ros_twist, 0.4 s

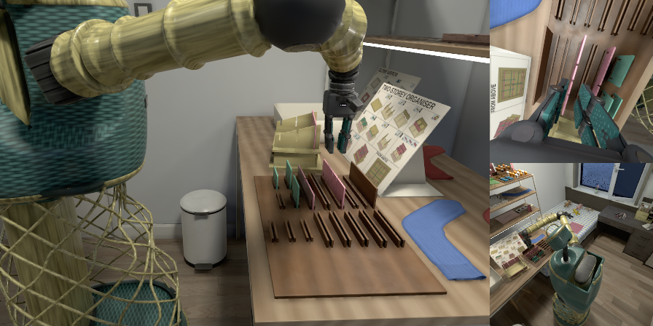R 714 -164 153, 0 0 -100, -99 15 0, 22. Base. Camera 299 -1028 460, 17 91 -37, 98 -18 1

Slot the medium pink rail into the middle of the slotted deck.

twist: {linear: {x: -0.004, y: -0.018, z: -0.114}, angular: {x: 0.00, y: 0.01, z: 0.04}}
gripper: {position: 0.022}
cmd_vel: {linear: {x: 0.000, y: 0.000}, angular: {z: 0.000}}
